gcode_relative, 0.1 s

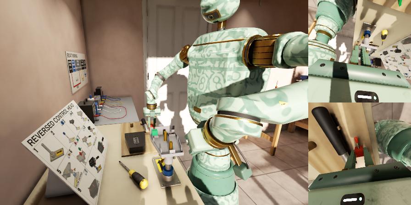R 294 -272 27, 0 -1 -100, -97 26 -1, 23. L 372 287 192, -11 -63 -77, 98 -17 0, 8. Base. Camera 635 599 455, -37 -89 -28, -92 38 -1

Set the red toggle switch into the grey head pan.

T1 G91 G1 X0.3 Y0.0 Z13.5 A0.0 B0.0 C0.0 S0.0
T2 G91 G1 X0.0 Y0.0 Z0.0 A0.0 B0.0 C0.0 S0.1
